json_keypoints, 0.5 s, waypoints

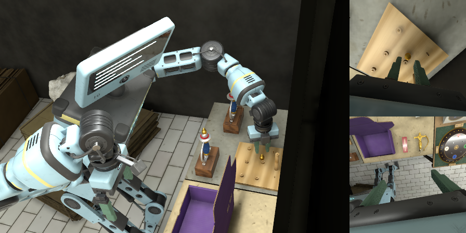R 289 -422 488, 0 0 -100, 0 -100 0, 110. L 595 159 67, -1 0 -100, 95 31 -1, 31. Base. Camera 634 -895 1187, -26 71 -65, 96 23 -13
{"right": {"points": [288.8, -422.3, 608.4, 288.9, -357.3, 488.5, 288.9, -487.3, 488.4]}, "left": {"points": [596.4, 158.3, 187.0, 619.2, 166.3, 66.7, 570.8, 150.7, 67.3]}, "base": [0.0, 0.0, 0.000]}

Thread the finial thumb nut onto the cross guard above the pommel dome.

{"right": {"points": [288.4, -421.8, 609.2, 288.5, -356.7, 489.2, 288.6, -486.7, 489.1]}, "left": {"points": [596.2, 157.5, 146.0, 619.7, 165.8, 25.9, 571.3, 150.1, 26.1]}, "base": [0.0, 0.1, 0.000]}
